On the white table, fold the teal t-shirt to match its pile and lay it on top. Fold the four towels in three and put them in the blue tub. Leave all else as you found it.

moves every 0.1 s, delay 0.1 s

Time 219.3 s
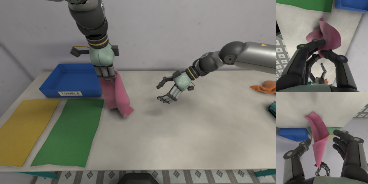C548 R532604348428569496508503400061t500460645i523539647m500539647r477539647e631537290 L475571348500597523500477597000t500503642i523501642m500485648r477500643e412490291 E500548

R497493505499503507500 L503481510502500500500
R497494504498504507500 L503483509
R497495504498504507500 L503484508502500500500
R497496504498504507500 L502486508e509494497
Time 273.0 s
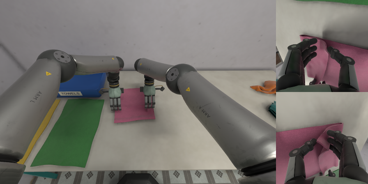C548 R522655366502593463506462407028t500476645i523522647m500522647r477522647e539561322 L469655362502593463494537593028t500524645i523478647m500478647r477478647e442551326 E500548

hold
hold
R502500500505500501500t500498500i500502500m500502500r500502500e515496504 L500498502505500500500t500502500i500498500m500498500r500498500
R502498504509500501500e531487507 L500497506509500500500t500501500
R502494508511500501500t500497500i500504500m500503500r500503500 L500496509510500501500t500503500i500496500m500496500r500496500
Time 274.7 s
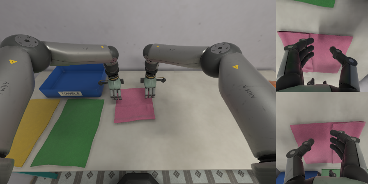C548 R522643383500600500507500400045t500468645i523531647m500531647r477531647e562545325 L469643380501600500494500600045t500532645i523469647m500469647r477469647e430539323 E500548

R501491504t500494500i500506500m500506500r500506500 L501491505t500506500i500494500m500494500r500494500
R501495501 L500494502
hold
hold
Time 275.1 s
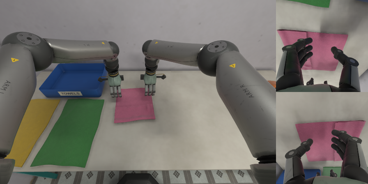C548 R522640386500600500507500400055t500463645i523536647m500536647r477536647e560544325 L469640382500600500494500600055t500537645i523464647m500464647r477464647e431538324 E500548

hold
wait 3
R500500499
hold
hold
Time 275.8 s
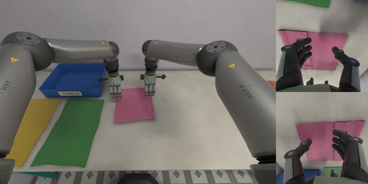C548 R522640386500600500507500400057t500462645i523537647m500537647r477537647e560545325 L469640382501600500494500600057t500538645i523463647m500463647r477463647e431538324 E500548

hold
B503500500
B512501501
B523502501
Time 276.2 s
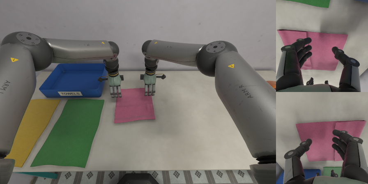C547 R522640387500600501507501400057t500462645i523537647m500537647r477537647e559545327 L469640383500600500494500600057t500538645i523463647m500463647r477463647e431538325 E500548

L500502502500500500500 B532503501
B536504502
B535503502
B529502501
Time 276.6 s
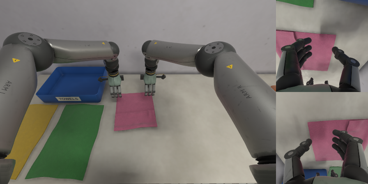C548 R522641386500600500507500400057t500462645i523537647m500537647r477537647e559545324 L470641382501600500494500600057t500538645i523463647m500463647r477463647e431538323 E500548

B517502501
hold
hold
hold
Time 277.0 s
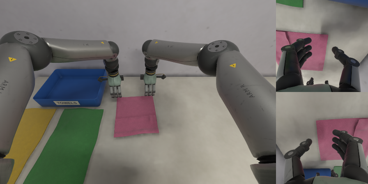C548 R522640385500600500507500400057t500462645i523537647m500537647r477537647e561544325 L470640382501600500494500600057t500538645i523463647m500463647r477463647e430538323 E500548

L500500500
hold
hold
hold
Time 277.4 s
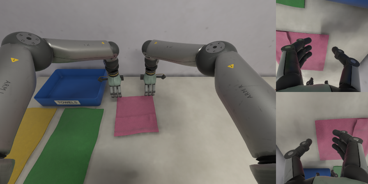C548 R522641386500600500507500400057t500462645i523537647m500537647r477537647e559545325 L469640382500600500494500600057t500538645i523463647m500463647r477463647e431538323 E500548

hold
hold
hold
R501503498501500500500 L501504499
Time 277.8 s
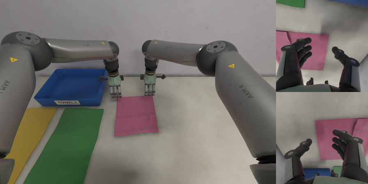C548 R522640386500600500507500400057t500462645i523537647m500537647r477537647e560545325 L470640382500600500494500600057t500538645i523463647m500463647r477463647e431538324 E500548

R502508498 L502508499501500500500
R503511497501500500500 L503510499502500500500
R503512497502501500500 L504512498
R502513497 L504514498501500501500
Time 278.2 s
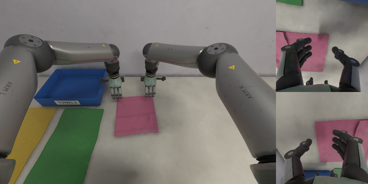C548 R523645385500600502506502400057t500462645i523537647m500537647r477537647e562547325 L471645382501600502494498600057t500538645i523463647m500463647r477463647e431541324 E500548

R503515497501500500500i500499500m500499500r500500499 L503515499502500501500m500501500r500501500
R503516497501500500500 L503516499
R503516498502500500500 L503517498502501500500
R503516498502500500500 L503516499
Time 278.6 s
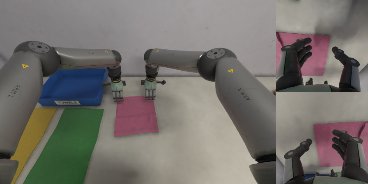C548 R524652385500600504506504400057t500462645i523537647m500537647r477537646e563551325 L472652382500600504494496600057t500538645i523463647m500463647r477463647e433545325 E500548

R503515497 L502515498501500500500
R502514498 L502514498
R501513498 L502513498
R500511498 L501512499
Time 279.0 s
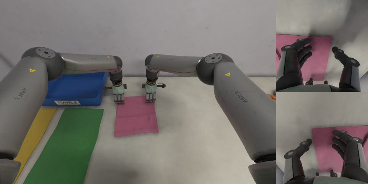C548 R524659385500600505506505400056t500462645i523536647m500536647r477537646e563555325 L473659382500600505494495600057t500538645i523463647m500464647r477464647e434550325 E500548

R500508498501500500500t500502500i500498500m500498500r500499501 L500509499t500498500i500502500m500502500r500502500
R501505497i500499500 L500505497i500501500m500501500r500501500
R501504497t500506499i500497499m500497499r500498500 L500504496t500493499i500504500m500503500r500504500
R500504497t500503500i500498500m500497500r500498500 L500504497t500488497i500506499m500506499r500506499
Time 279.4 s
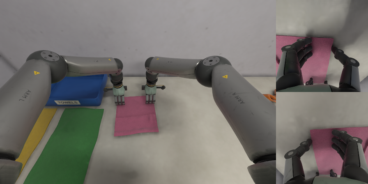C548 R524660385500600505506505400053t500464645i523534646m500534647r477535647e563556326 L473661382500600505494495600053t500536645i523465646m500466646r477466646e435552326 E500548

R500504496t500505500i500495500m500495500r500495500 L500503497t500485497i500507499m500507499r500507499
R501503496t500504501 L500503497t500487497i500507499m500507499r500507499
R501503496t500505500m500496500r500496500 L500503497t500490499i500507500m500507500r500507500
R501503497t500505500i500496500m500496500r500496500 L500502497t500493499i500507500m500507500r500507500
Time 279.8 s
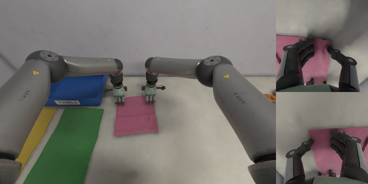C548 R524661384500600505506505400044t500468645i523530646m500530646r477530646e564556326 L473661381500600504494496600032t500522642i523472645m500473645r477473645e434551326 E500548

R501503497t500505500i500496501m500496501r500496501 L500502497t500494499i500506500m500506500r500507500
R501503496t500505500i500496501m500496501r500496501 L500502497t500494499i500506500m500506500r500507500
R501503496t500505500i500496501m500496501r500496501 L500502497t500494499i500505500m500506500r500506500
R501503497t500505500i500496500m500495500r500495500 L500502497t500495499i500505500m500505500r500505500
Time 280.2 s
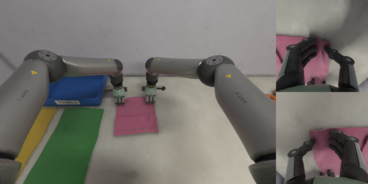C548 R525661383500600505506505400034t500474645i523525646m500525647r477526646e566556326 L473661380500600505494495600019t500516642i523479645m500479645r477480645e433551326 E500548

R501503497t500505500i500496500m500495500r500495500 L500502497t500495500i500505500m500505500r500505500
R501503496t500505500i500496500m500495500r500495500 L500502497t500496500i500504500m500505500r500504500
R501503496t500505500i500496500m500495500r500495500 L500501497t500496500i500504500r500504500
R501503497t500505500i500496500m500495500r500496500 L500501497t500495499i500504500m500504500r500504500
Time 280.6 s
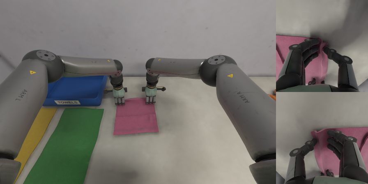C548 R525661381500600505506505400024t500479645i523521646m500520646r477521646e567556326 L473661379500600505494495600010t500512641i523484645m500484645r477484645e432551326 E500548

R500503497t500505500i500496501r500496501 L500501496m500504500r500504500
R501503496t500505500m500496501r500496501 L500501496t500496499i500503500m500504500r500504500
R501502496t500505500i500497501m500496501r500496501 L500501496t500496499i500503500m500504500
R501503496t500505500i500496500m500496500r500495500 L500501496t500496499r500503500
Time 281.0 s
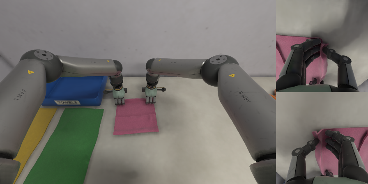C548 R525661380500600505506505400014t500483645i523516646m500515647r477516647e568555326 L473661378500600505494495600005t500510641i523488645m500487645r477488645e431551325 E500548

R501503496t500505500i500496500m500495500r500495500 L500501496t500495499i500502500m500504500
R501503496t500506500i500496501m500495500r500495500 L500501496i500502500m500504499r500502500
R501503496t500504499i500496500m500495500r500495500 L500502496t500494498i500502500r500502499
Rt500501499i500496500m500494500r500495500 Li500502500m500504499r500502500
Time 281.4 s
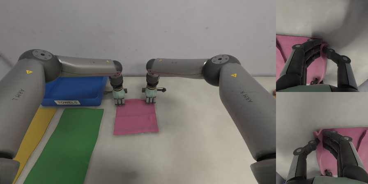C548 R525661379500600506506506400009t500486646i523512647m500512647r477511647e569555326 L474661377500600505494495600003t500509642i523491644m500488645r477491645e430550325 E500548

Ri500495500m500494499r500495500 Lt500494498
Rm500493499r500495500 L499501498m500505499
Ri500496500m500498499r500495500 Lt500493498i500501500r500502500
Ri500495500r500494500
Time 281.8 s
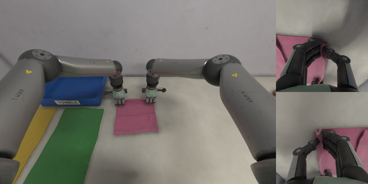C548 R525661379500600506506506400006t500485645i523508647m500509647r477506647e569555326 L474661377500600505494495600003t500509642i523492645m500488646r477492645e430550325 E500548

Ri500495500r500494500 Lr500502499
Rt500501500i500495500 Lt500493497i500502499m500506498r500502499
Ri500495500m500499500
Rt500505498i500498499m500498499r500497498
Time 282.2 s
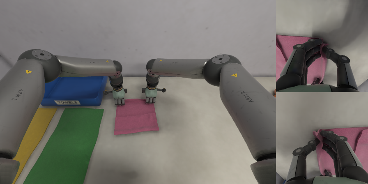C548 R525661379500600506506506400007t500485645i523503647m500510647r477502647e569555326 L474661377500600505494495600003t500509643i523493644m500488646r477492645e430550325 E500548

Rt500510496i500496498m500495498r500495497 Li500501500
Rt500514494i500494496m500492497r500493496 Lt500493497
R501500498501500500500i500495497 L499499497501500501500
R501496497503500500500 L499496496503500501500
R502493495504501500500 L500492495505500500500i500501500
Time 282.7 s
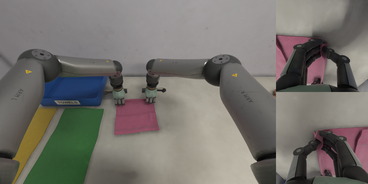C548 R525660379500600507506507400003t500488644i523501645m500509646r477498645e571554325 L474661376499600506495494600003t500508642i523493644m500488646r477492645e429549325 E500548

R502490494505501500500 L500489494505500500500m500507498r500502499
R501488494505500501500 L500487493505500500500
R501487493505500501500 L501487493505500500500i500501500
R500487492505500500500 L501488492505500500500t500493497r500502500
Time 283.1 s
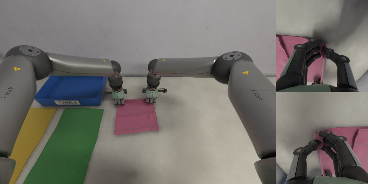C548 R525656377499599514505514401003t500488644i523501645m500509646r477498645e578551324 L474656374499599514495486599002t500507642i523493644m500488646r477493644e424545323 E500548

R500487491504500500500 L501488490504500501500e496490498
R501488489504500500500 L500488488504500501500e494489497
R501488488505500500500 L501488487505500500500i500501500m500508498r500502499e493491497
R501489486505500501500 L501489486505500500500
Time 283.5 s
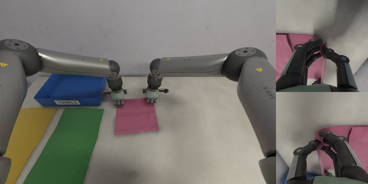C548 R525651373499598521506521402003t500488644i523500645m500509646r477498645e583547323 L474651370499598520495479598002t500507642i523494644m500487646r477493645e420540321 E500548

R501489485504500501500 L501489485504500500500
R502491484504500500500 L501490483504500501500t500493497
R501491484504500500500 L501491483505500501500r500502500
R501493483504500500500e507492497 L501493482504500500500m500508497
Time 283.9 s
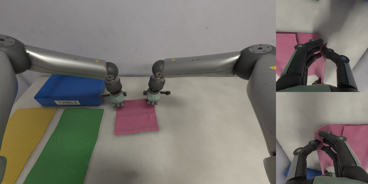C548 R525647367498596527505527404003t500488644i523500644m500509646r477498645e588545321 L474647364498596528495472596002t500507642i523495644m500488647r477494644e417537320 E500548

R501494481505500500500 L501495481504500500500i500501500
R501496481505500500500 L501496481505500501500m500509497
R502497481504500500500 L501497480505500501500t500492497
R502499481504500500500 L501499480504500500500r500502499
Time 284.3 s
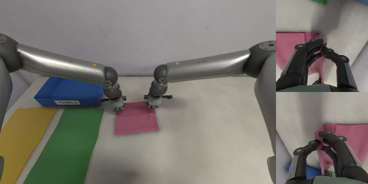C548 R526645360498594534506534406003t500488644i523500644m500509646r477498645e591542320 L475645356498594534495466594002t500507643i523495644m500488647r477495645e415536320 E500548

R501501481504501500500 L501500481504500500500
R501503481505501500500 L501502481504500501500i500501499
R501504482505500500500 L501504481505500501500m500510497
R501505483505500501500 L501505482505500500500t500492496i500501500
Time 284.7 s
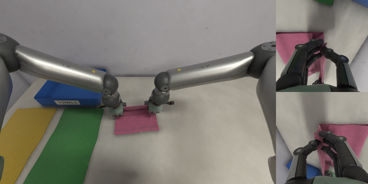C548 R526645352498591541505541409003t500488644i523500644m500509646r477498645e592544320 L475645348498592540495460591001t500506643i523496644m500487647r477495645e417537320 E500548

R501506484504500501500 L501506483505500500500e510504504
R501507484504500500500 L501507484505500501500
R501508486505500500500 L501508485504500501500i500501500
R501508488505500500500 L501508487504500500500r500502500
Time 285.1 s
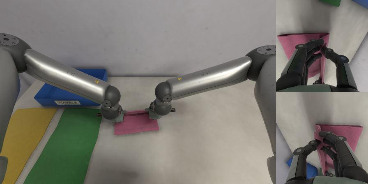C548 R526649346497588547505547412003t500488644i523500644m500509646r477498645e591547321 L475648341497588547495453588001t500507643i523496644m500488647r477495644e421540322 E500548

R500508489505500500500 L500508488505500500500
R500508489505500500500 L500508489505500501500
R500508490505500500500 L501508490505500501500t500491496r500502499
R501507492505500500500 L500508492505500500500m500510497
